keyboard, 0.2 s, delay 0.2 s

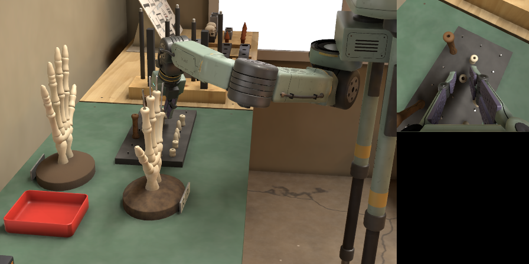R -101 626 1585, -18 88 43, 92 0 39, 28. Base. Camera 1491, 0 40 92, 100 -1 0

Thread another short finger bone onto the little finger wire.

> f3
